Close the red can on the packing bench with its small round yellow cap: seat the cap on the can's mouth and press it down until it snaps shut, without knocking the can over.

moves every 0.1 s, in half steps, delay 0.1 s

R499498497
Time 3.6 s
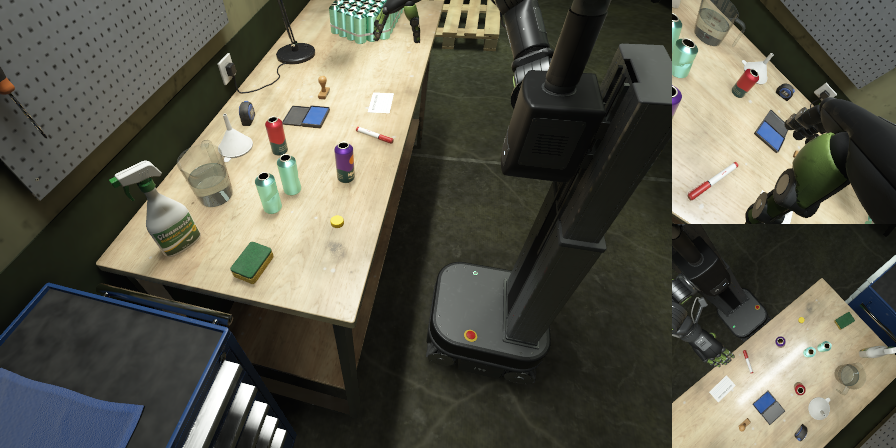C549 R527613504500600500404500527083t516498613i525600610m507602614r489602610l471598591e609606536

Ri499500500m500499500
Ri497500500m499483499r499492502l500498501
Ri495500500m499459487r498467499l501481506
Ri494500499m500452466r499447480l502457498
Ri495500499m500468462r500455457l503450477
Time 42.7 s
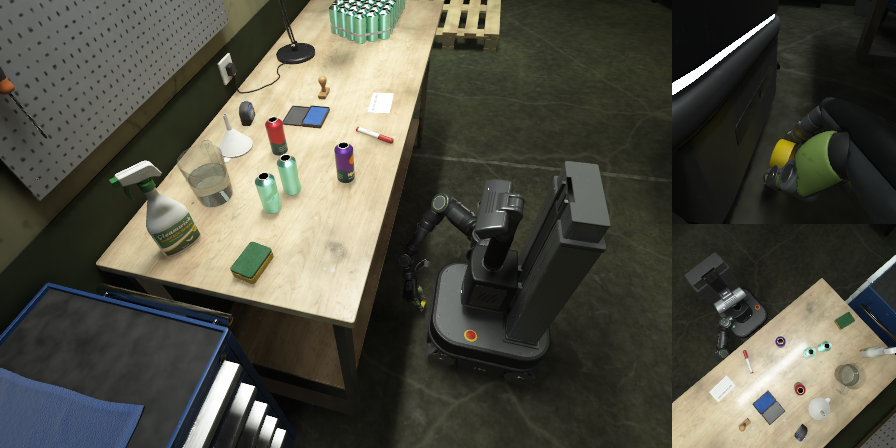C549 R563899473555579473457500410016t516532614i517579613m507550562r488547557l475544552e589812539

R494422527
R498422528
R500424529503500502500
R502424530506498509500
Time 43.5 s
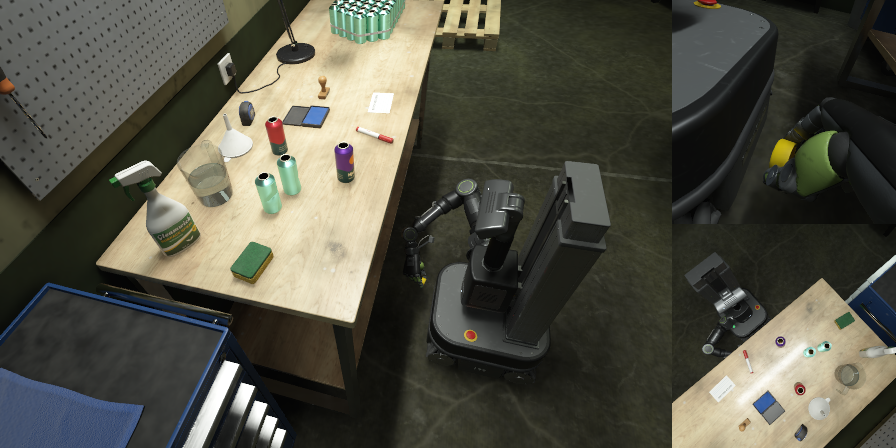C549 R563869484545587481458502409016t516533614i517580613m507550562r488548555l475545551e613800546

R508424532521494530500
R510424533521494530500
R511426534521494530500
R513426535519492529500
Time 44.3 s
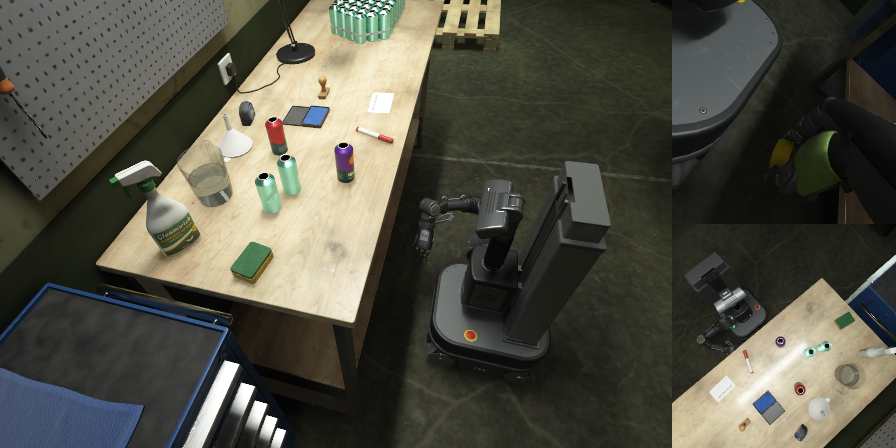C549 R566841498507600506462508408016t516533614i517580613m507550562r488548555l475545551e639818539

R503472514504498505500
R500486507
hold
hold
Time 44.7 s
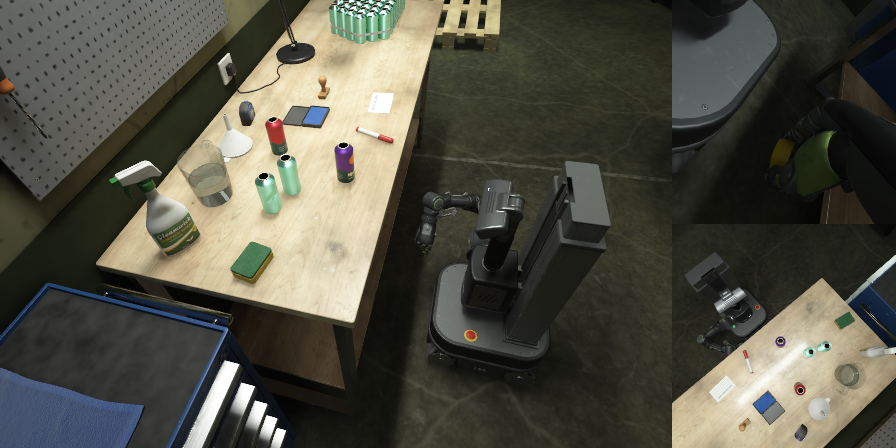C549 R567836500503600508463509408016t517533614i517580613m507550562r488548555l475545551e639819539

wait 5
R498498499
R498492499e503488499
R498482499e502476501
R500472500e503470499
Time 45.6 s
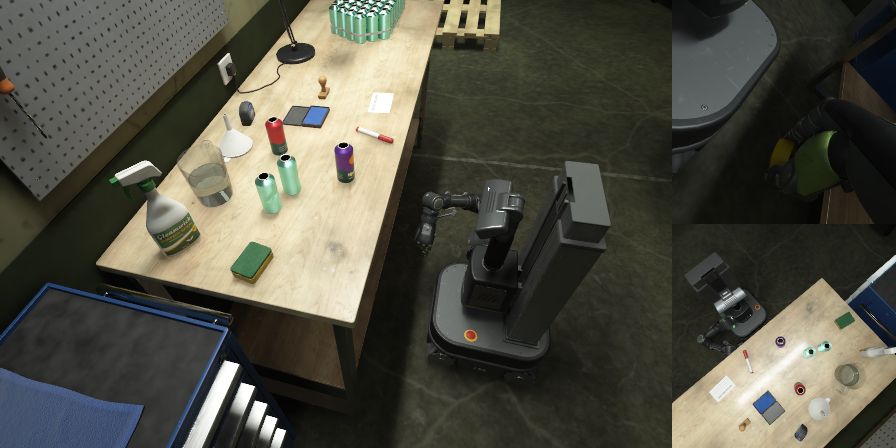C549 R567835500504600508463509408016t517533614i517580613m507550562r488548555l475545551e639818539

R500464500e503466499
R500454500e501456498
R501448498e500450500
R501440498e498448503
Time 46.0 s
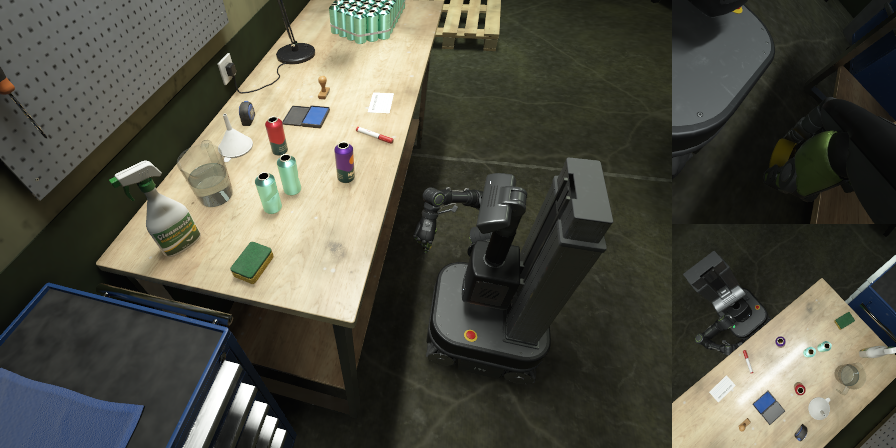C549 R567828500503600508463509408016t517533614i517580613m507550562r488548555l475545551e639811539

R500446500e498454503
R498452499e497458501
R498456499e500456500
R498454499e501454498
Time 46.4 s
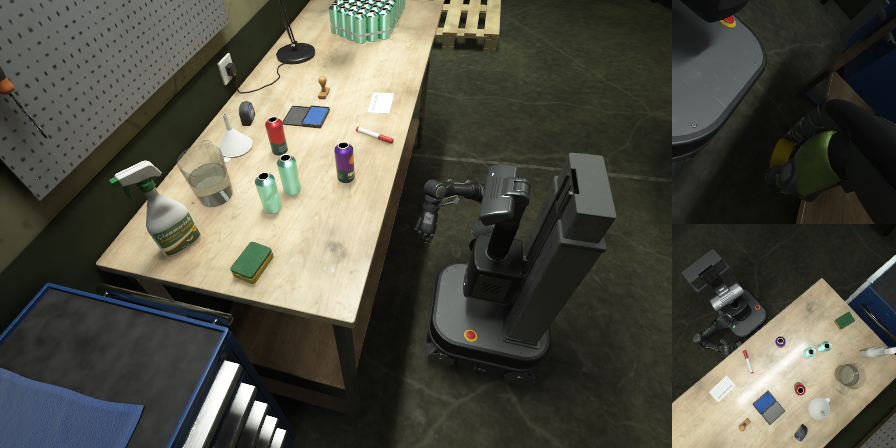C549 R567818500503600508463509408016t517533614i517580613m507550562r488548555l475545551e638801540

R500454500e503454499
R500452500e501454498
R501452498e501454498
R499450497e500452500
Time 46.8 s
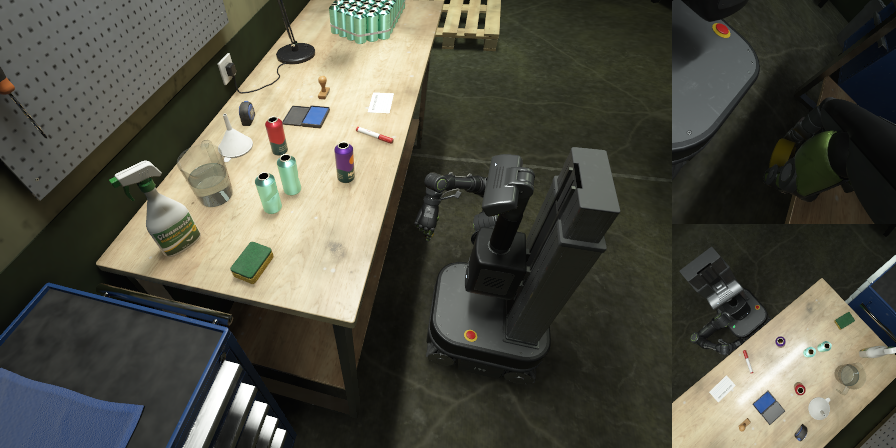C549 R567809500503600508463509408016t517533614i517580613m507550562r488548555l475545551e638792540

R498450499e500450500
R498450499e500450500
R500450500e503450499
R500450500e503450499
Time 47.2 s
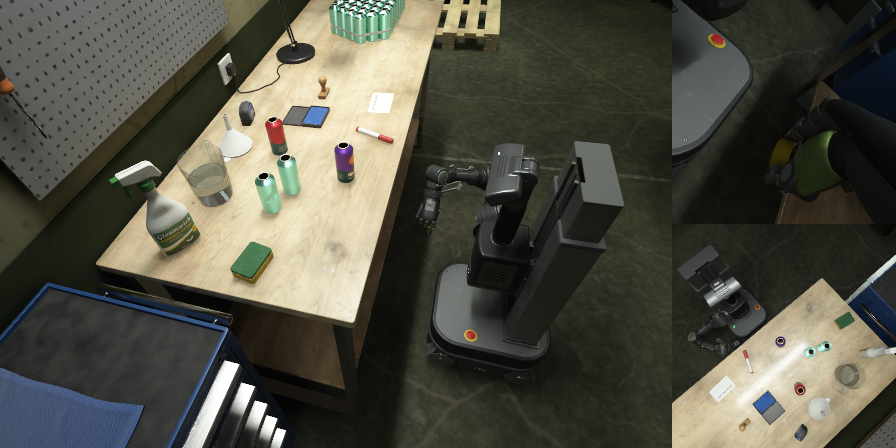C549 R567799500503600508463509408016t517533614i517580613m507550562r488548555l475545551e638782540

R500450500e503450499
R498452499e501452498
R499450497e500452500
R501448498e500452500
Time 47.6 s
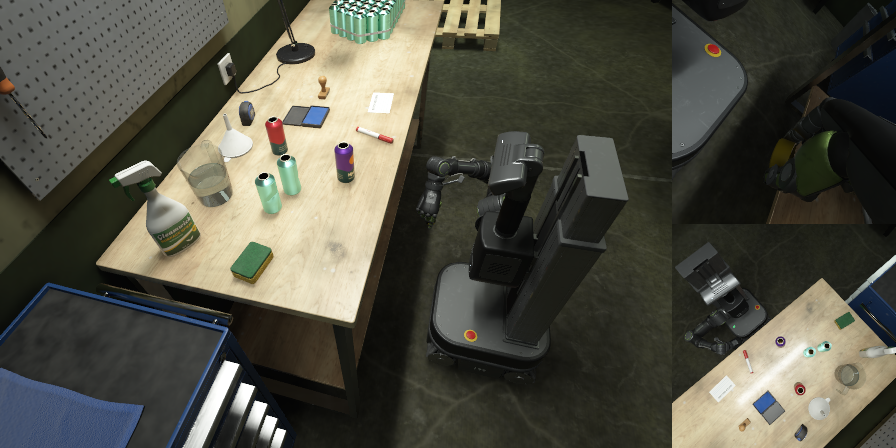C549 R567789500503600508463509408016t517533614i517580613m507550562r488548555l475545551e638772540

R500450500e501452498
R500452500e500452500
R498454499e500454500
R499456497e501456498
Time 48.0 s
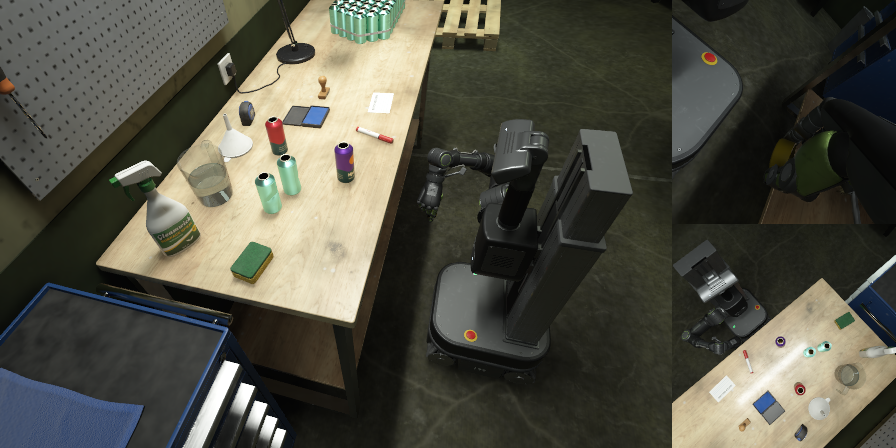C549 R567779500503600508463509408016t517533614i517580613m507550562r488548555l475545551e638763540

R498454499e501454498
R500454500e504454498
R500462500e505456496
R501472498e505466496
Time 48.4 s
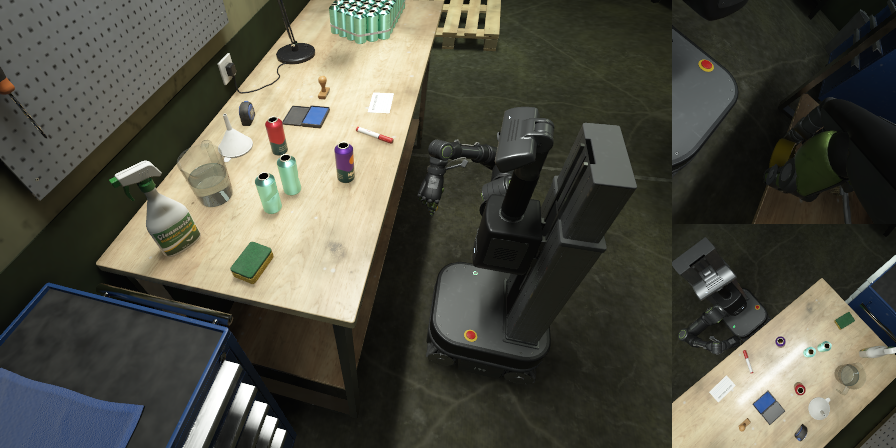C549 R567770500503600508463509408016t517533614i517580613m507550562r488548555l475545551e639753540

R499482497e503478499
R498490499
hold
hold
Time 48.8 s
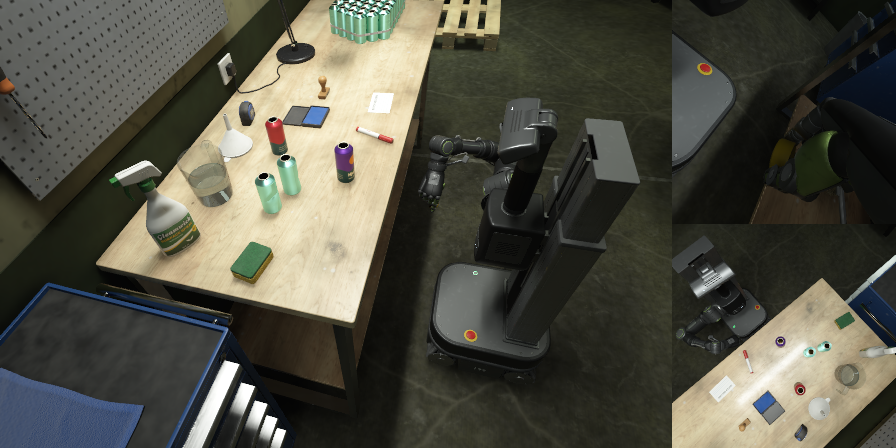C549 R567766500503600508463509408016t517533614i517580613m507550562r488548555l475545551e639748539

hold
R501496498
R501492498e501496498
R501486498e501488498
R498480499e501480498
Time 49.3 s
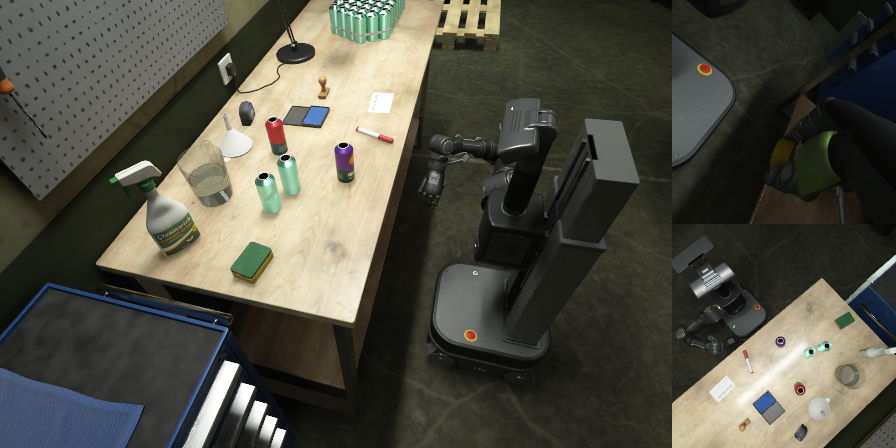C549 R567766500503600508463509408016t517533614i517580613m507550562r488548555l475545551e639748539

R498474499e500474500
R498466499e500468500
R501458498e502460501
R500452500e500456500
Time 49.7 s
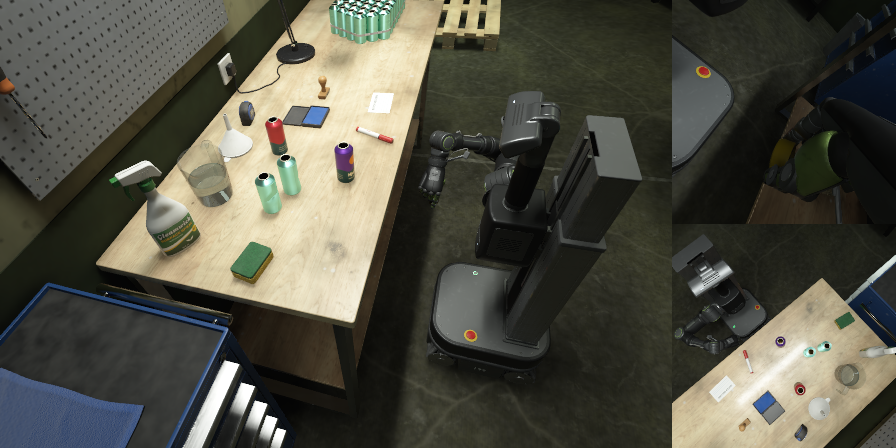C549 R567761500504600508463509408016t517533614i517580613m507550562r488548555l475545551e639743539

R498446499e499452502
R498442499e496448502
R499444497e499450502
R501448498e500452500
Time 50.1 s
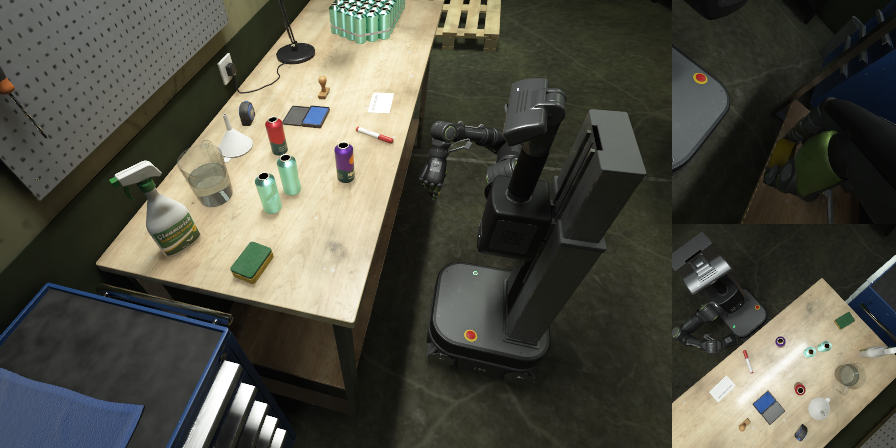C549 R567750500503600508463509408016t517533614i517580613m507550562r488548555l475545551e638733540

R500452500e503454499
R498454499e503454499
R498452499e500452500
R499450497e500452500
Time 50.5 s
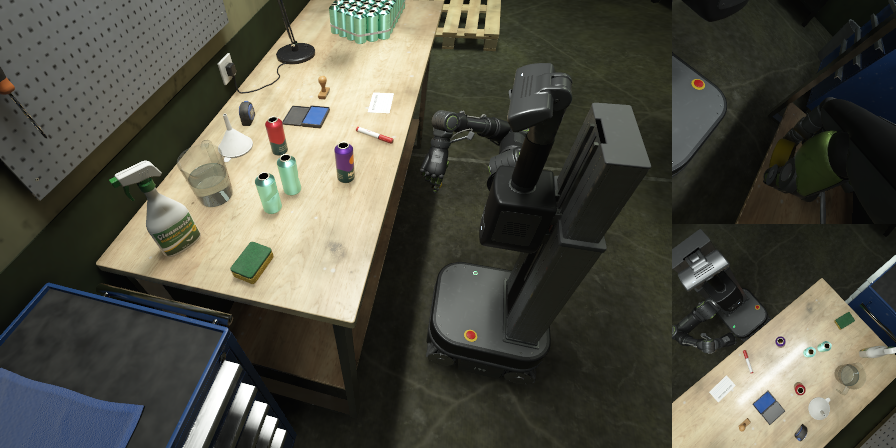C549 R567741501503600508463509408016t517533614i517580613m507550562r488548555l475545551e638724540

R501450498e500452500
R499454497e500456500
R498456499e501456498
R498454499e501454498
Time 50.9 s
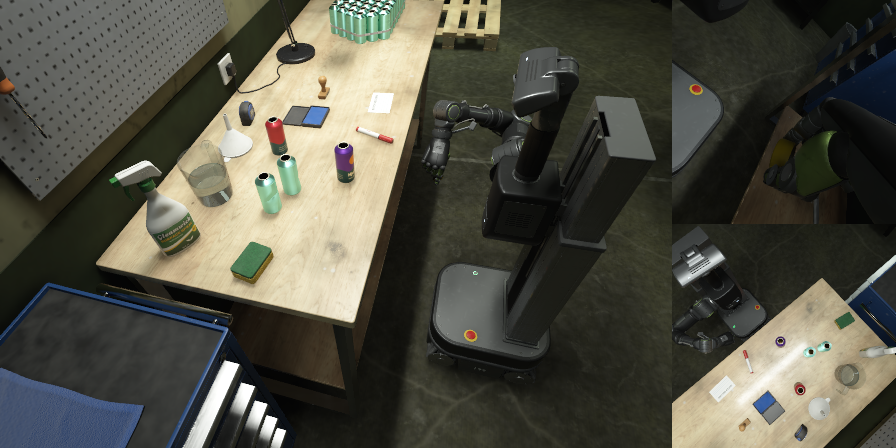C549 R567731500504600508463509408016t517533614i517580613m507550562r488548555l475545551e638714540

R500450500e503450499
R501452498e503452499
R499452497e500454500
R498452499e500454500
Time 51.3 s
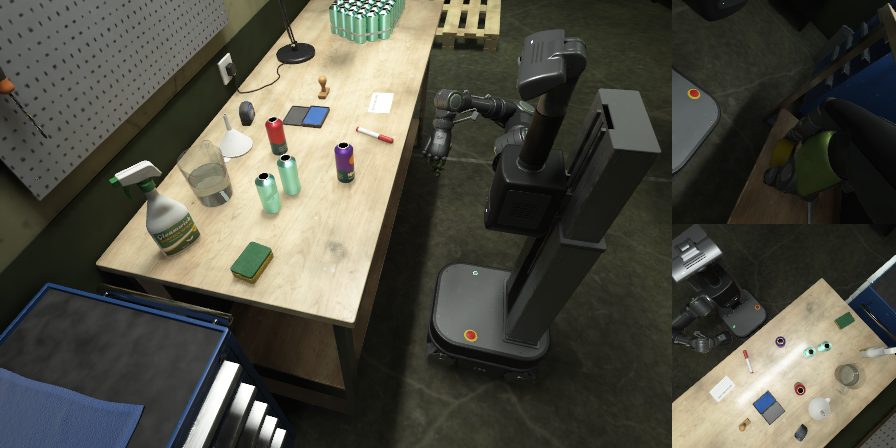C549 R567722501504600508463509408016t517533614i517580613m507550562r488548555l475545551e639705540

R498450499e500454500
R498450499e500452500
R499450497e501452498
R499450497e503452499
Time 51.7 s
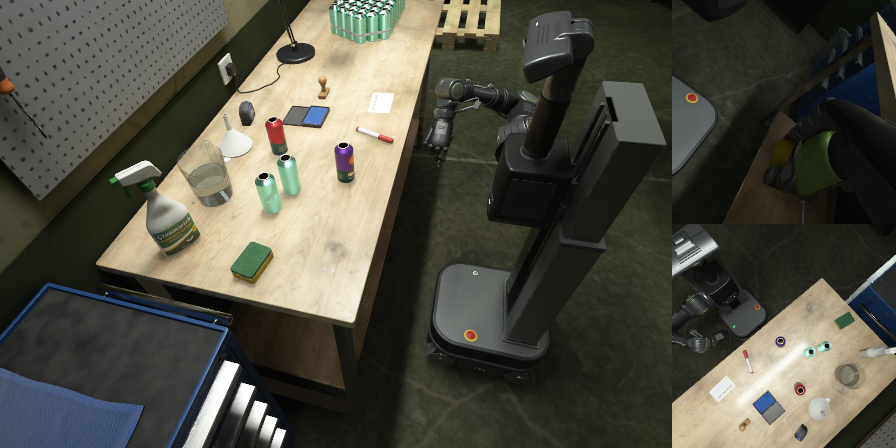C549 R567712500503600508463509408016t517533614i517580613m507550562r488548555l475545551e638695540

R501450498e503452499
R500454500e503454499
R498452499e500454500
R498452499e500454500
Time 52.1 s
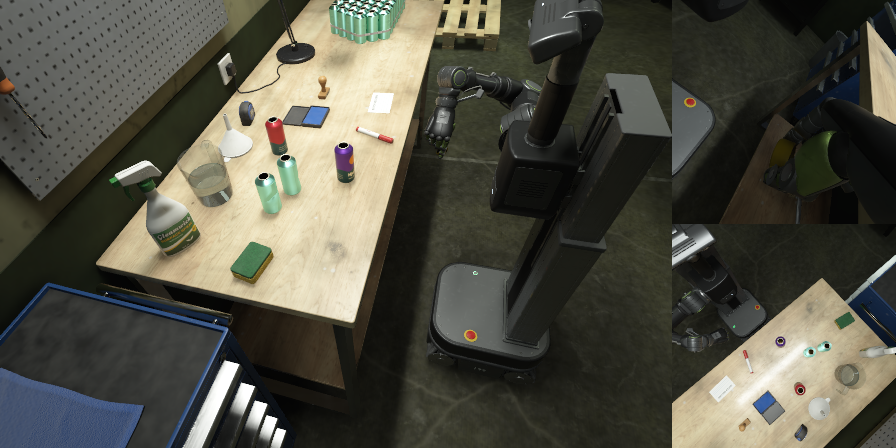C549 R567702500503600508463509408016t517533614i517580613m507550562r488548555l475545551e639686540

R499450497e500452500
R499454497e503454499
R499450497e500452500
R498452499e501454498
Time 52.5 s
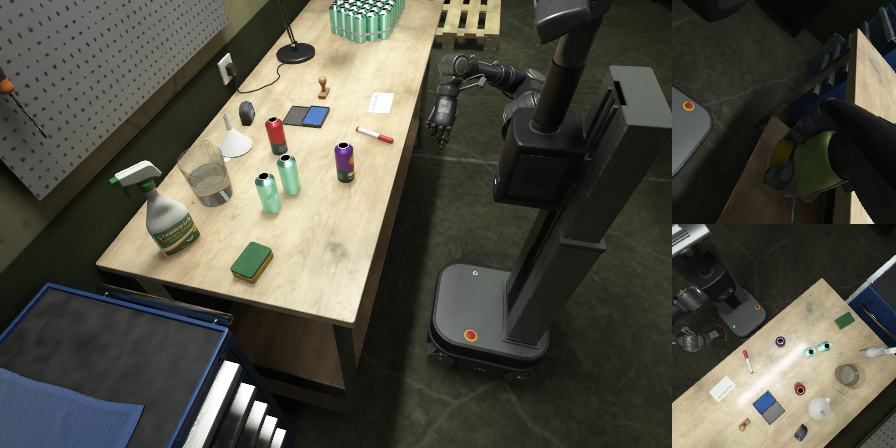C549 R567693500503600508463509408016t517533614i517580613m507550562r488548555l475545551e638676540

R498452499e503452499
R498450499t503513496l500501500e503452499
R501450498e503452499
R501450498e500454500
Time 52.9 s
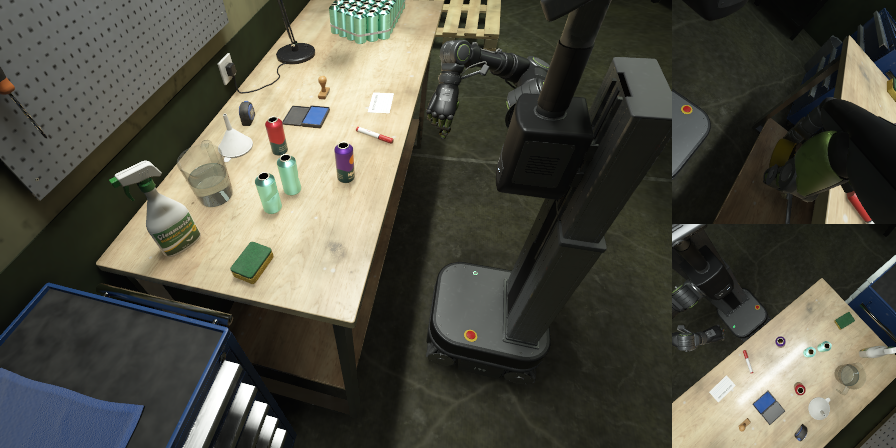C549 R567683500503600508463509408016t517533614i517580613m507550562r488548555l475545551e638667540

R499454497e500456500
R498454499e500454500
R498456499e503456499
R499460497e504458498
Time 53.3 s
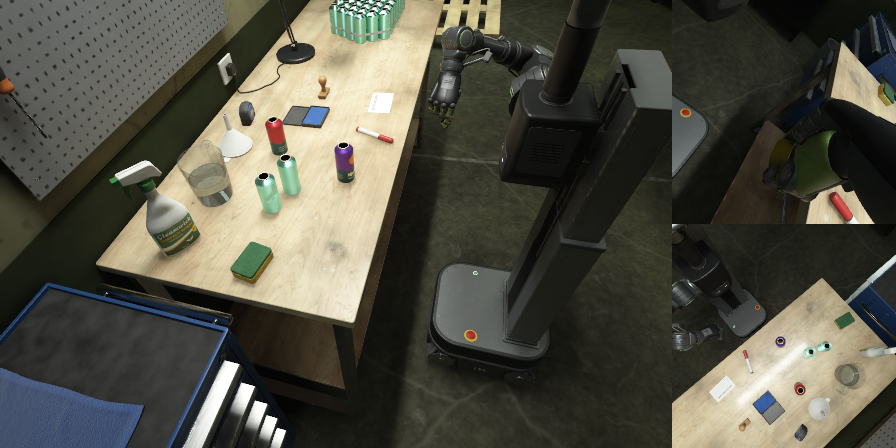C549 R567674501503600508463509408016t518533614i517580613m507550562r488548555l474546551e638657540

R499466497e505462496
R499474497e504470498
R498482499e503480499
R498488499e502492501
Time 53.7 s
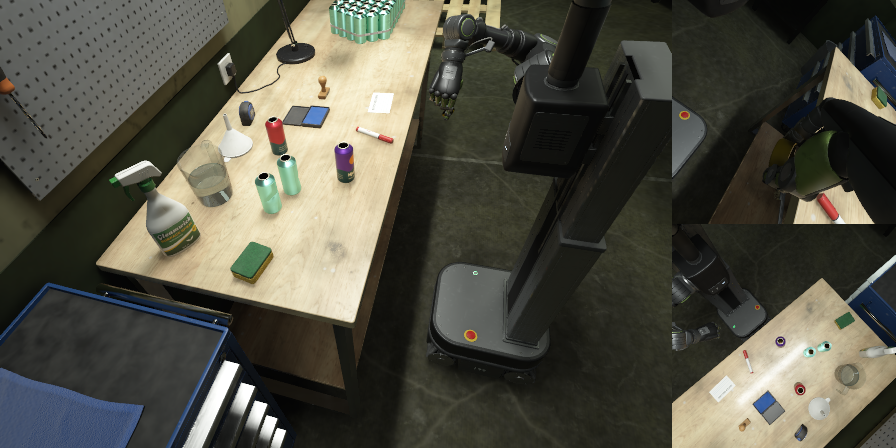C549 R567667500503600508463509408016t518533614i517580613m507550562r488548555l474546551e639650539

R498494499
hold
hold
R489498495
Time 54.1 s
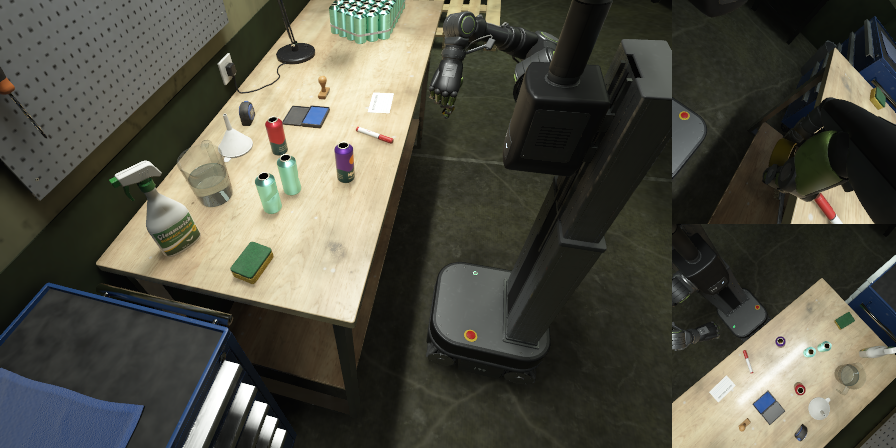C549 R567666501503600508463509408016t518533614i517580613m507550562r488548555l474546551e639648539

R474498492
R453498488498502496500
R438498485496504492500t501513496
R425498484492508487500
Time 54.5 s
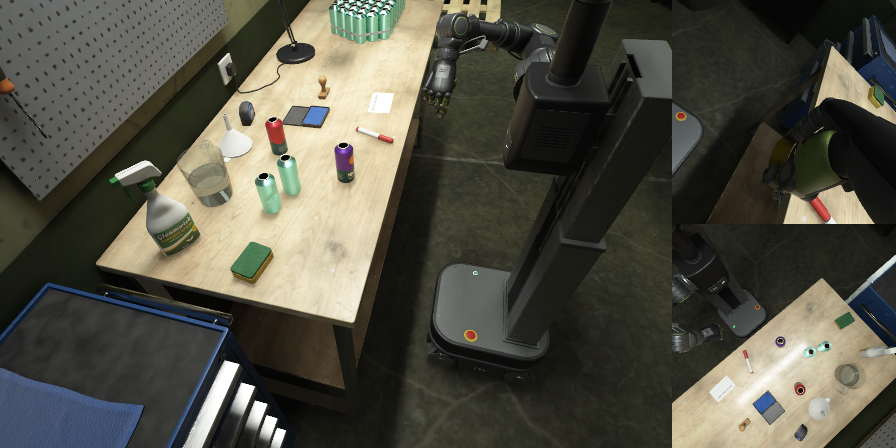C549 R561666499505600507463509408016t518533614i517580613m507550562r488548555l474546551e635644542

R416500483488512482500
R411502482484516477500
R410506484483516475500
R410508484482516473500
